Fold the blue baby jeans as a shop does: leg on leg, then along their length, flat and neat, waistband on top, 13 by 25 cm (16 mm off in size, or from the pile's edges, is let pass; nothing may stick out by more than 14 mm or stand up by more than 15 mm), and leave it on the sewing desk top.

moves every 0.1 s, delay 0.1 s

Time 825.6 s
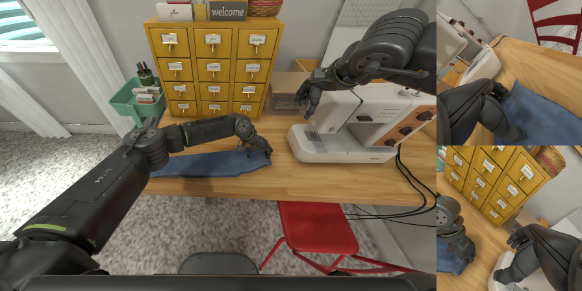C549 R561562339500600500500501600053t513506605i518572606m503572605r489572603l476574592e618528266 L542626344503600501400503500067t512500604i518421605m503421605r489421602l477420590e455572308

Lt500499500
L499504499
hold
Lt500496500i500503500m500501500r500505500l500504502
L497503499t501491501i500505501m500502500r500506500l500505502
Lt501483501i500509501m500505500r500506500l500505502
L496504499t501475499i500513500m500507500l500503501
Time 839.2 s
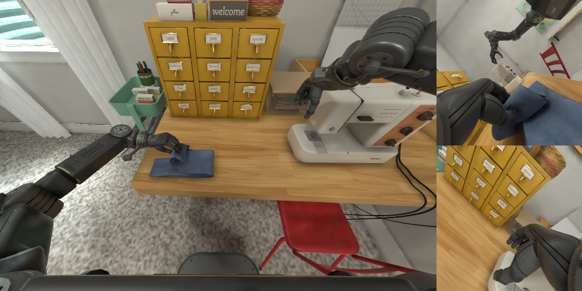C549 R561562339500600499500501600053t513506605i518572606m503572605r489572603l476574592e618527266 L457616341563578500422563500006t513467603i519448606m503448605r490452603l477452592e391586274

hold
L499499499501500500500t501488496i499510497r500501499
Lt500496498i499506498m500503499r500498499l500497500
Lt500508501i499498500m500497500r500494499l500492500
L500498500i499499500m500499500l500493500
L499498500t500512501i500493500m500493500r500492500l500493500
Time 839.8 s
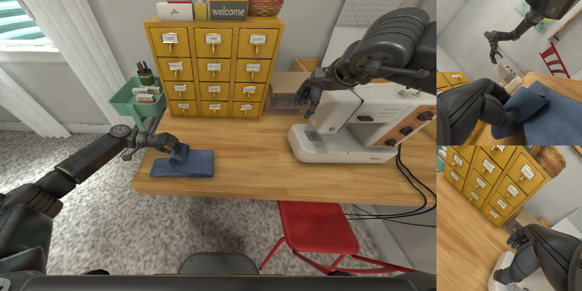C549 R561562339500600499500501600053t513506605i518572606m503572605r489572603l476574592e618527266 L456616341563578500422563500012t513471604i518447606m503447605r490449602l477447592e391586274

L499498499t500507501i500498500m500499500r500497500l500497500
L498498499t500510500i500494500m500494500r500493500l500493500
L498498499t500502500i500499500m500499500r500498500l500497500
L496498499t500504500i500494500m500493500r500493500l500493500
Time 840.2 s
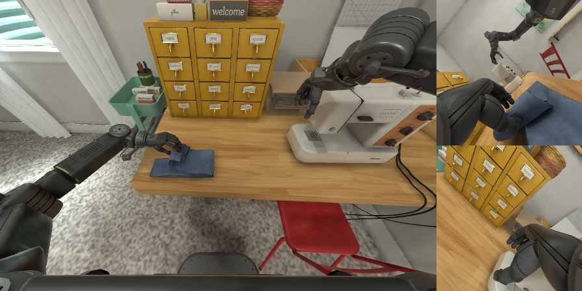C549 R561562339500600499500501600053t513506605i518572606m503572605r489572603l476574592e618527266 L456616342563578500422563500028t513482605i518442606m503442606r490442602l477440592e391586274

L494498499500500502500t500503500i500494500m500494500r500494500l500494500
L492498499
L490497499500500503500
L487497499500500504500
